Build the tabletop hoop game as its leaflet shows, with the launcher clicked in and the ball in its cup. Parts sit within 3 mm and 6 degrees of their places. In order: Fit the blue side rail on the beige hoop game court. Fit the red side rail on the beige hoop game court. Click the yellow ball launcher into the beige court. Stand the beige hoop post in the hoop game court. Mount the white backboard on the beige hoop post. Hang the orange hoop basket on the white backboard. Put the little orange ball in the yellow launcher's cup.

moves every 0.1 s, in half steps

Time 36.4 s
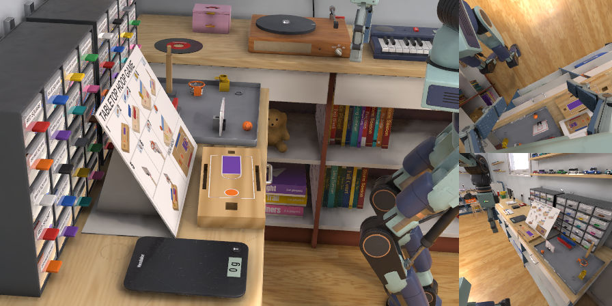C527 R580627641501600500471500404138e640531700

hold
B504502503
B513508511
B525517521
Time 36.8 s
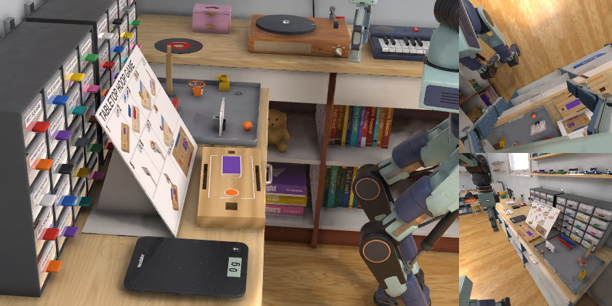C527 R579626639501600500472500404138e637531699

B535524530
B543530537
B548533541
B548533541
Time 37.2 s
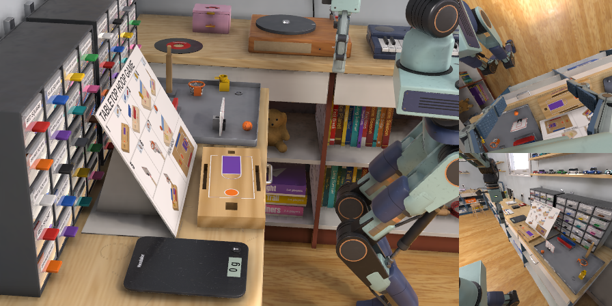C527 R566627623501600500483500402138e618531689

B545531539
B537525533
B528519525
B516511514
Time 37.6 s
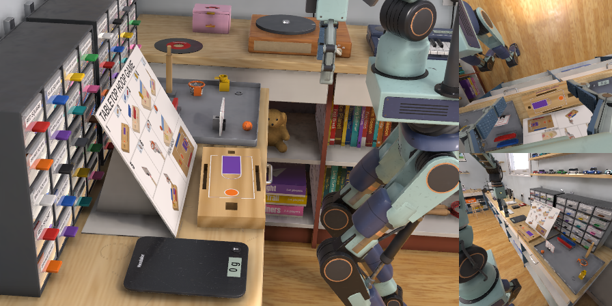C527 R555627606501600501493501400138e601531677

hold
hold
R480508522500494500500 B500500500
R451520542500486500460
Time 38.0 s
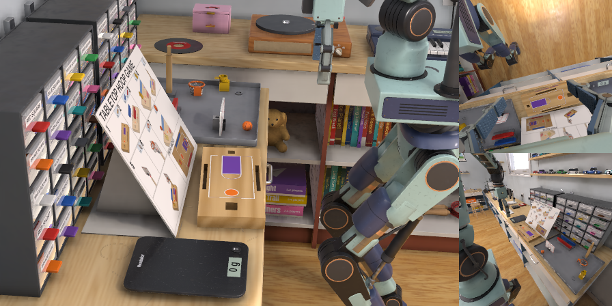C527 R553627607501600501496501400138e599531677

R430528560500478500460
R422532571500470500460
R415534577500466500460
R413536577502462500460
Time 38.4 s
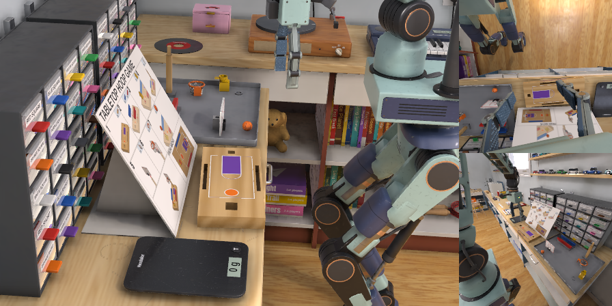C527 R534635624501600500520500402093e594532679

R411536580500458502460
R411538580500456502460
R411538580500456502462
R411538580502454502500
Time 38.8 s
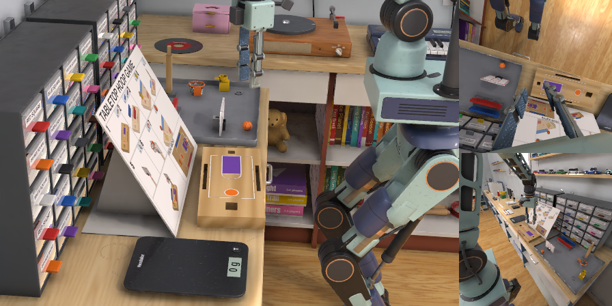C527 R514643641501600500551500414035e583535682

R413536577500452502500
R413536577500452502500
R413538577500452502500
R413540577500452502500
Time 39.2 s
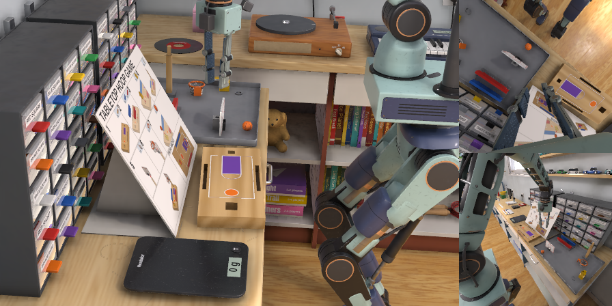C527 R495652658501600500578499437034e569541687

R413540577500454502500
R413542577502454502500
R413544577500456502500
R414544575500460502500
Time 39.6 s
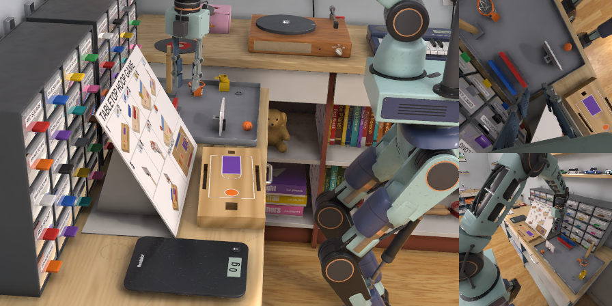C527 R476661675501600500594499466034e555553695

R416544575500464502500
R421546570500466502500
R432546559500472502500
R444546547500480502500
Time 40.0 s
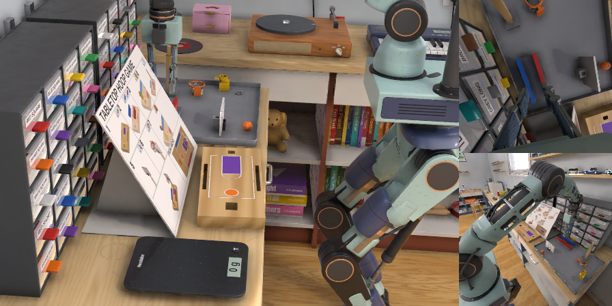C527 R460671689501600499599499489034e542568703

R465546529500488502500
R482542513502494502500
R494524503
R500508498500500502500
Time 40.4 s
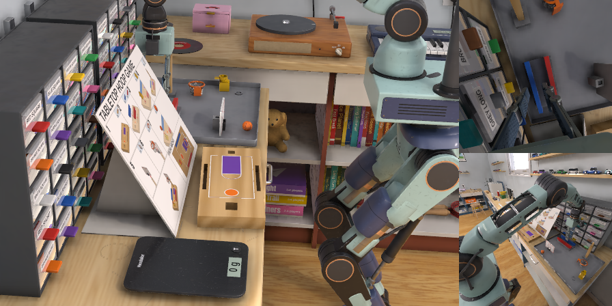C527 R457678692501600500600499493034e537577704

hold
hold
hold
hold
R495518497
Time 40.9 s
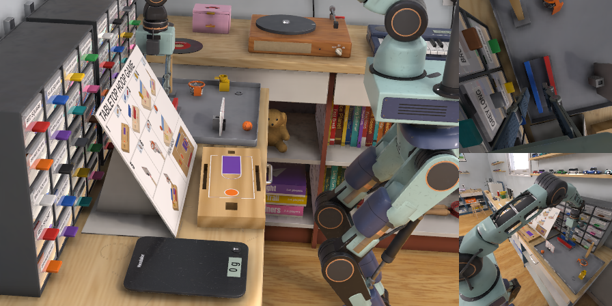C527 R457678692500600500600500493034e538576704

R491536494
R491540494
R497532496500500502466
R500520500
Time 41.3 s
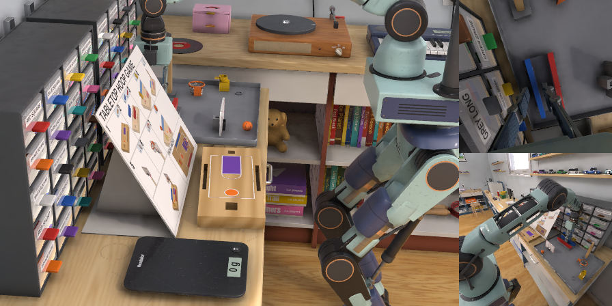C527 R455686691500600500600500493031e535581703

R500510500
R500504500
hold
hold
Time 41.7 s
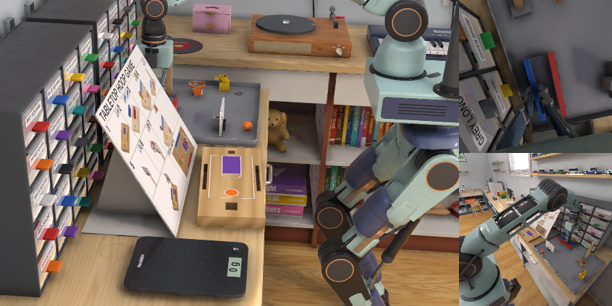C527 R455687691499600500600500493011e535581703

R500468500
R504436499
R527420491
R553432480
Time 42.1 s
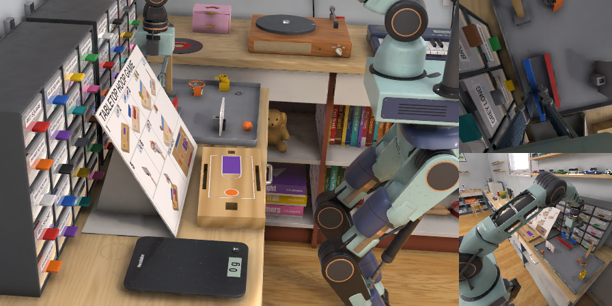C527 R458676690499600500600501493011e539573703

R576446470
R587462466502498498500
R592474459
R590478447e553442488
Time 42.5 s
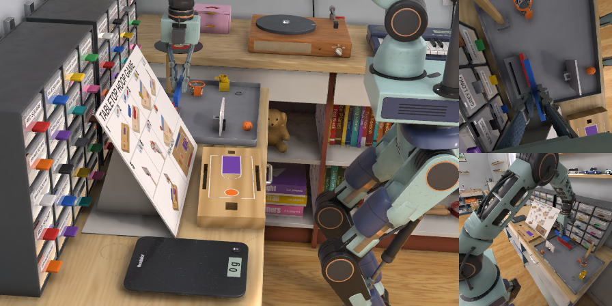C527 R476667683499600501600501494011e552556702

R579484430500498498500
R564490419
R548498408502498498500
R535504402
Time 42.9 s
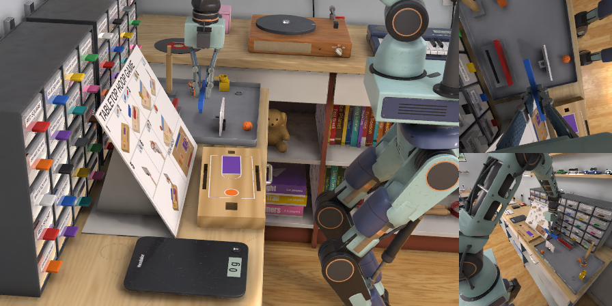C527 R490665666499600502600501495011e559549695

R523508396500498500500
R513510394500498500500
R505510395500498500500
R503514396500498500500
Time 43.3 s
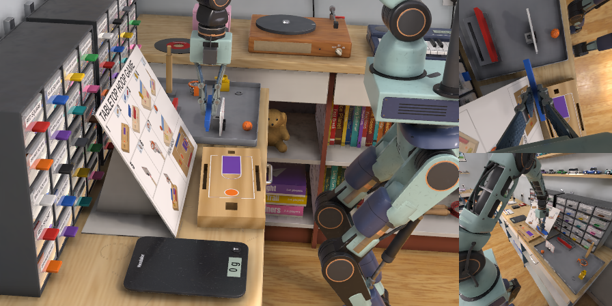C527 R494667644500600503600500497011e556551684

R500516392500498500500
R499516394500498500500
R499518394
R499520396498498500500
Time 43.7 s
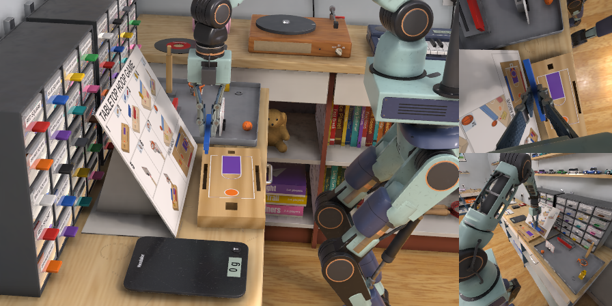C527 R494670621500600504600500498011e551559671

R499522405
R499526419500498502500
R500534443
R498538470
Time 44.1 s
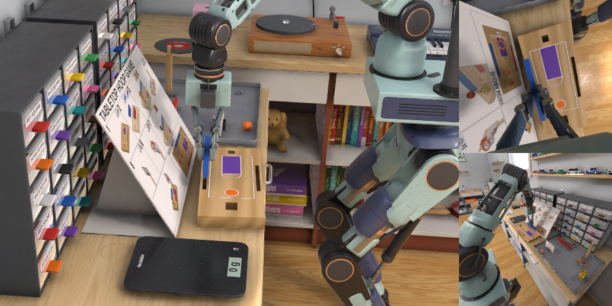C527 R494676603500600504600500499011e547569659

R498522490
R500506500
hold
hold
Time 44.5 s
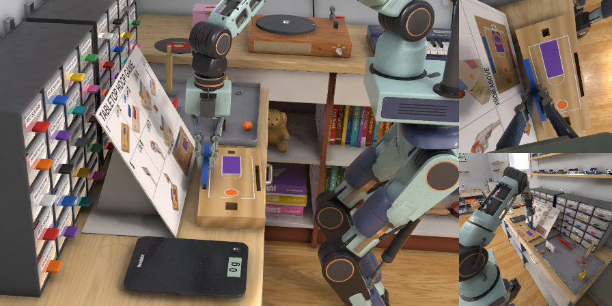C527 R493679602500600504600500499011e547571658

hold
R498504500
R496508501500500498500
R498512500
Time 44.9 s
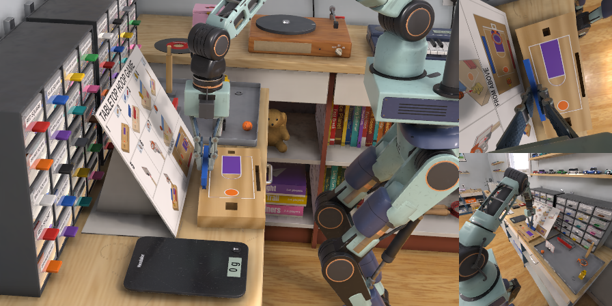C527 R493681602501600504600499499011e546572658

R500510500
R500510500
R500512500
R498512502
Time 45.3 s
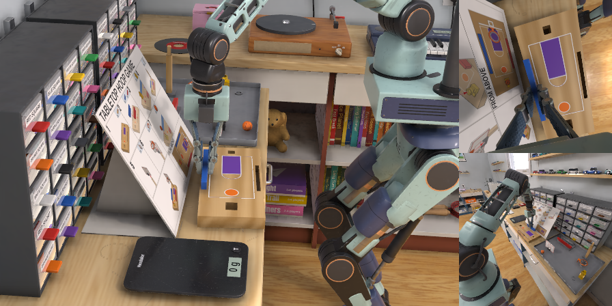C527 R493683602501600503600500499011e546573657

R500510502
R500510502
R500510502
R500510502
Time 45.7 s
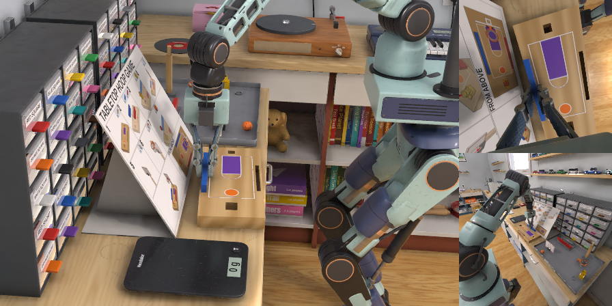C527 R493685602500600503600500499011e545574657

R500510502
R500500500500500500500
R500500500502500500500
hold
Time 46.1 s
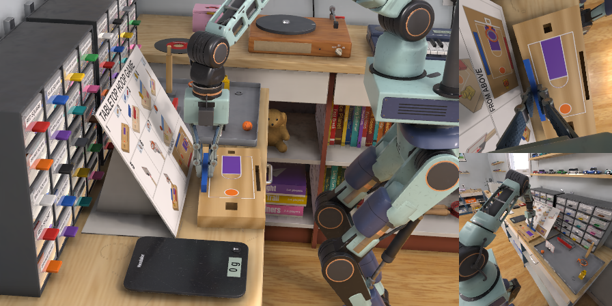C527 R493685602501600503600499499011e545574658

hold
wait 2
R500488500502502500500
R500476500
R500470500
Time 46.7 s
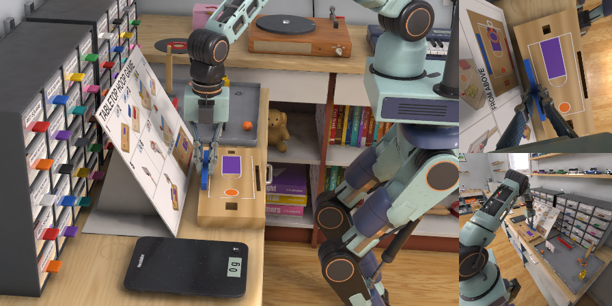C527 R493682602501600504600499498011e546573657

R498474500
R498484500
R500492500
hold
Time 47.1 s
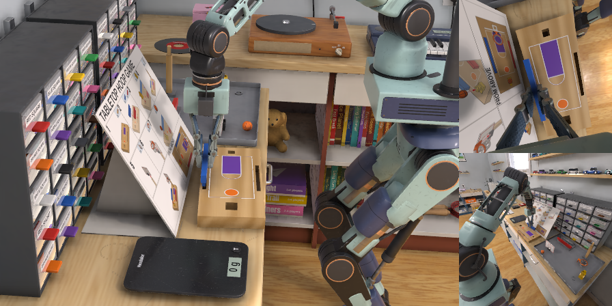C527 R493679602501600504600499498011e546571658

R500500500
R500502500
R500506500
R500510500
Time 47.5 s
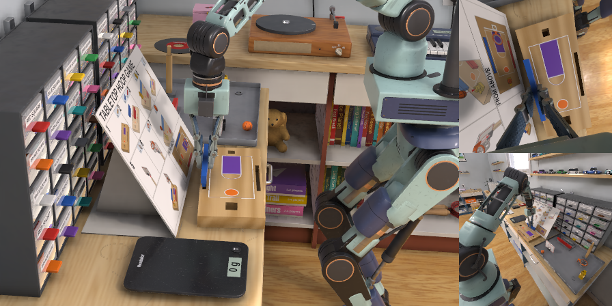C527 R493679602501600503600499498011e546571658

R500512500
R500510500
R500510500
R500510500
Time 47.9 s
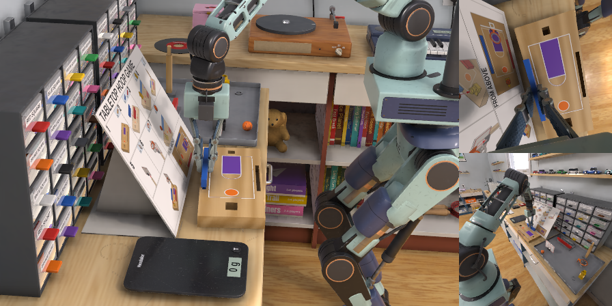C527 R493682602501600504600499498011e546572657

R500510500
R500510500
R498510500
R498512500
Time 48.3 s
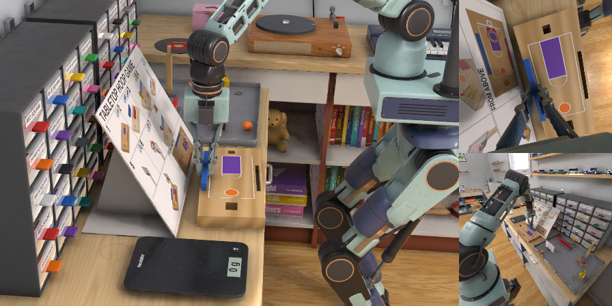C527 R493684602501600503600499499011e545573657

R500510500
R500510500
R500510500
R500500500
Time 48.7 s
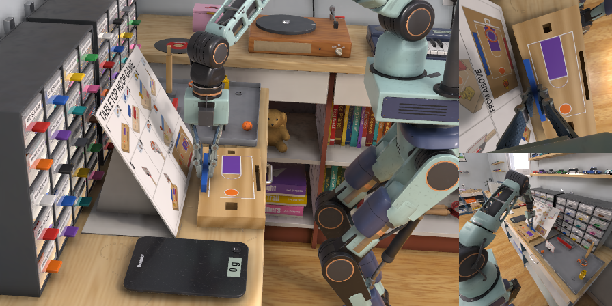C527 R493685602501600502600499499011e545574657

hold
hold
hold
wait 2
R500488500
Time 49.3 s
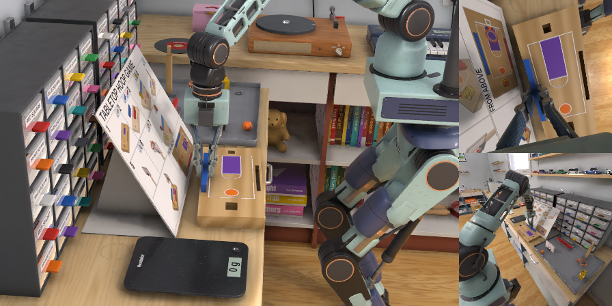C527 R493685602501600503600499498011e545574657

R500476500
R500470500
R498472500
R498482500
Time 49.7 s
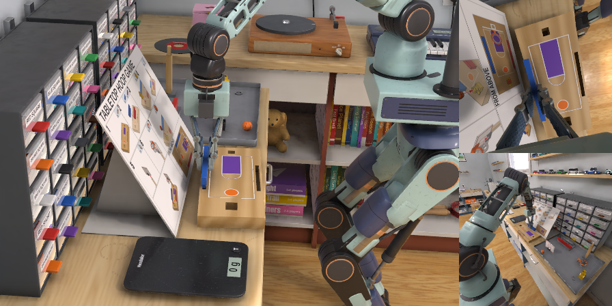C527 R493680602501600503600499498011e546571658

hold
hold
R500502500
R502506500498498500500
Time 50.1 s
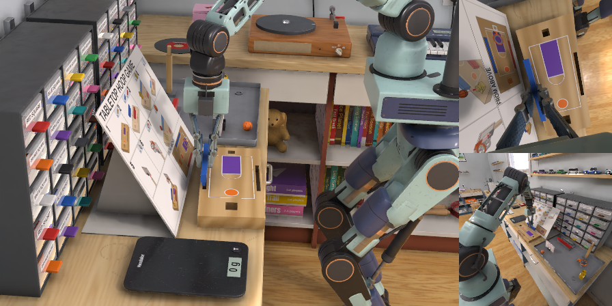C527 R493679602501600503600499498011e546571658

R502508500494498499500
R500510500494498499500
R500510502
R502512500
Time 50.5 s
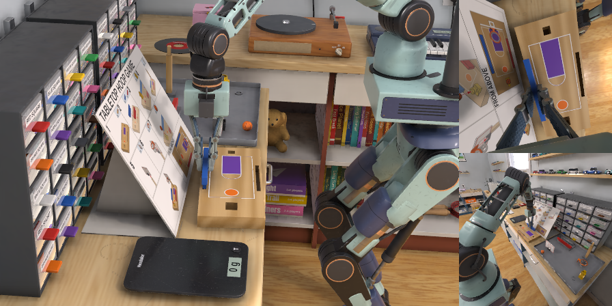C527 R493681602501600500600499500011e546571660

R500510500
R500510500
R500510500
R500510500
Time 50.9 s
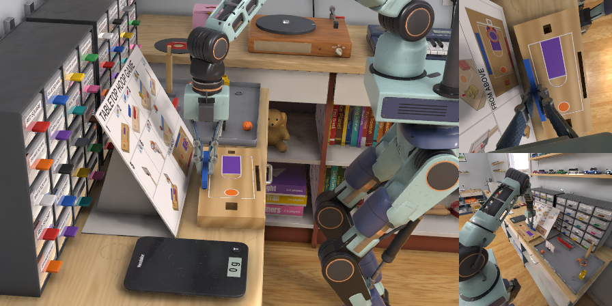C527 R493683602501600500600499500011e545572659

R500510500
R500510500
R500510500
R500508500
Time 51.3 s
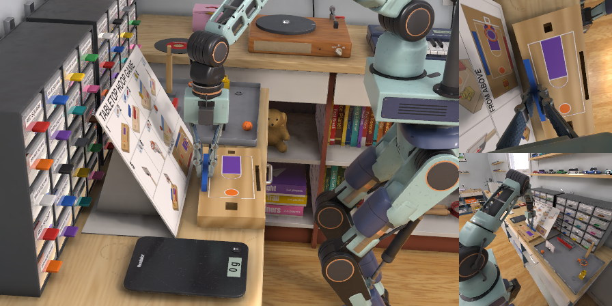C527 R493685602501600501600499500011e545573659

hold
R500500500500500500500
hold
hold
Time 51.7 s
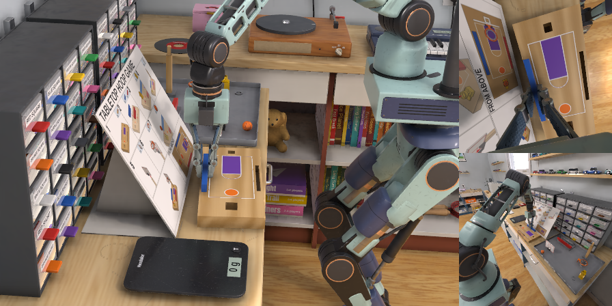C527 R493685602501600501600499500011e545573658

hold
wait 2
R500500500498500500517
hold
hold
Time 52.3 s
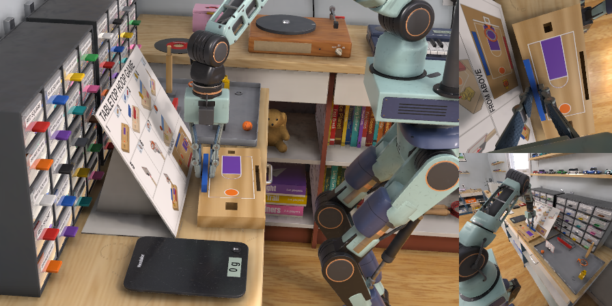C527 R493685602501600500600499500023e545573659

hold
hold
hold
R500470500
R499438506
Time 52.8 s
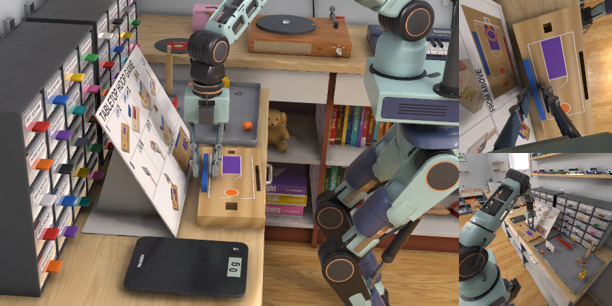C527 R493683602501600500600499500028e545572659

R502422530
R502428557500502498506
R503444581
R503460595
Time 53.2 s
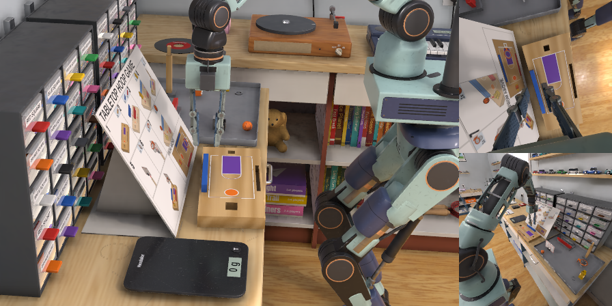C527 R493668613501600500600499499034e550561668

R504474601502502500500
R503480601
R496486600502502500500
R490490601
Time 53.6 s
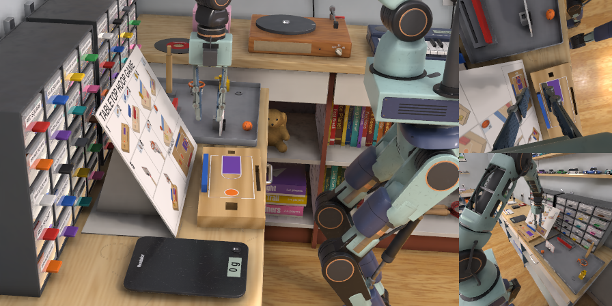C527 R494663635500600500600500498034e556552681

R482494603500502500500
R476500600500502500500
R468506600
R461512597502502500500
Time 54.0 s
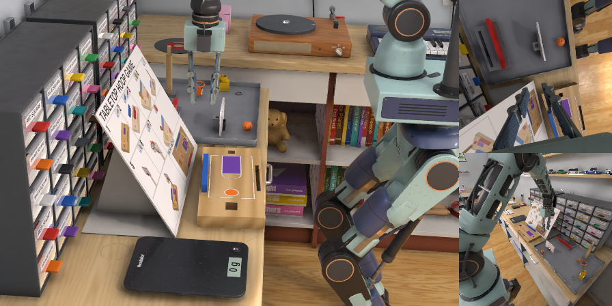C527 R489663657500600500600500496034e558550691

R454516592502504500500
R449520587
R447524585500502500500
R445528586
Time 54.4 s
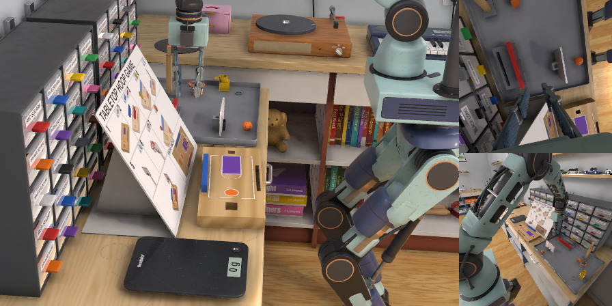C527 R478667676501600500600499494034e552556699

R451532576
R459534563
R473538540502502502500
R486540521
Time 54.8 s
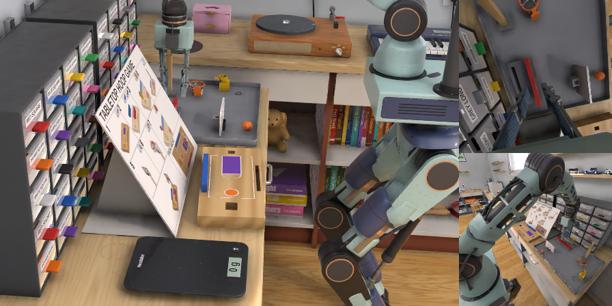C527 R469674690501600500600499493034e546564705

R495526505500500502500
hold
R500500500
hold
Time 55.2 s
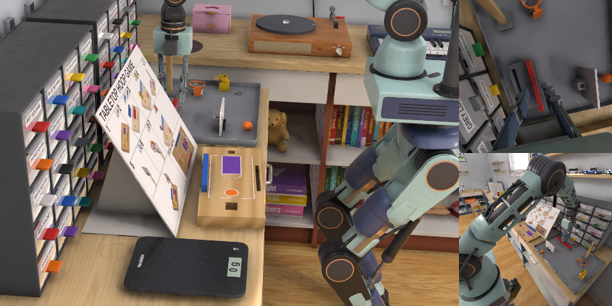C527 R468677691500600500600500493034e544566705

R500504500
R500518498
R500534498
R498538498
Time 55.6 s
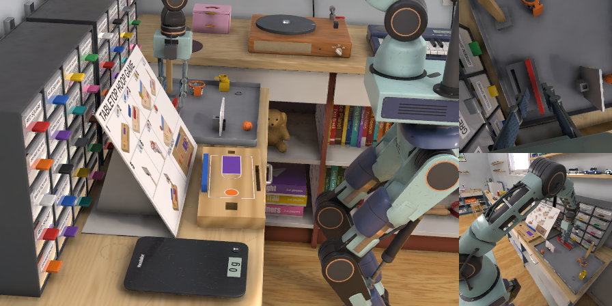C527 R468681691500600500600500493034e543568705

R498530498500500500466
R500520500
R500510500
hold
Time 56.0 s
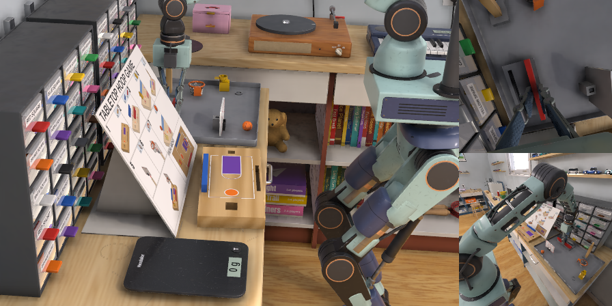C527 R468686691500600500600500494012e541570705

R500502500
hold
hold
R500468500
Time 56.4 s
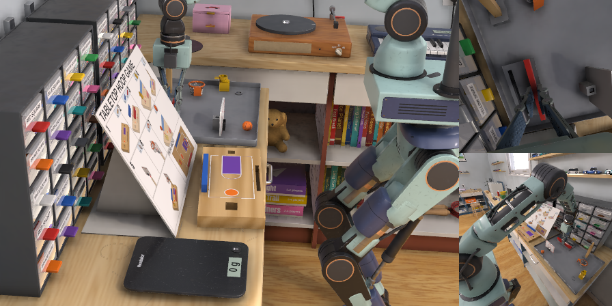C527 R468686691500600500600500493011e541570705

R504434497
R516414487
R531418472
R550434452
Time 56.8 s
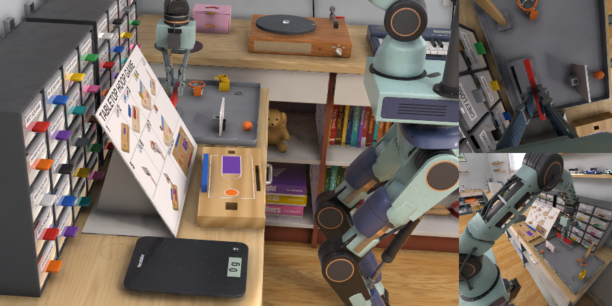C527 R471670688500600500600500494011e549560704

R568454439
R577470431500498498500
R576478429
R574484427500498498500
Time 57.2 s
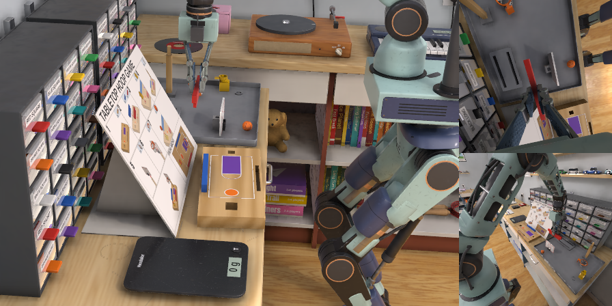C527 R487662673500600500600500494011e560548698

R571488424
R571492420500498498500
R566496417500496498500
R561500411
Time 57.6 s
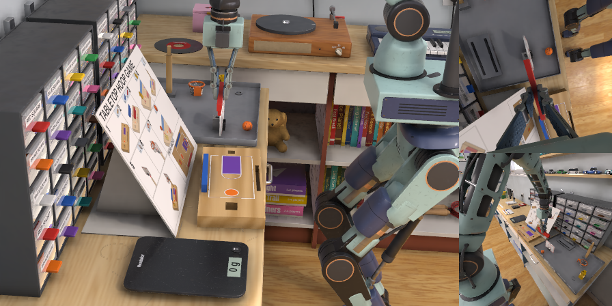C527 R502661656500600500600500496011e567543691

R554504407
R548510406500498500500
R541514403
R536518400498498500500
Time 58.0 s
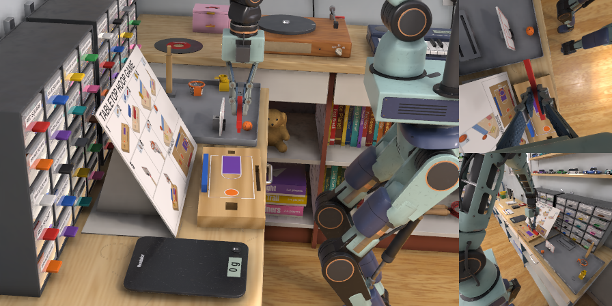C527 R512662638500600501600500497011e568542682

R530520401498498498500
R528524401
R529528403498498500500
R526530410
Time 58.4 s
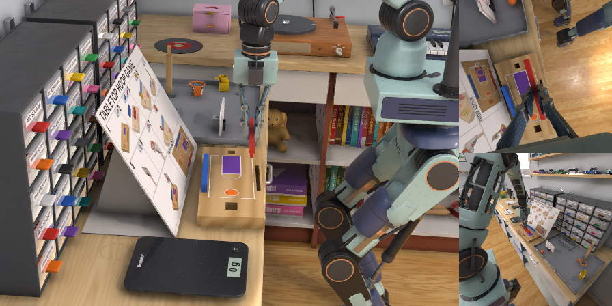C527 R520668614501600501600499499011e564548670

R520532423
R513538449
R507538474
R502524491498498500500
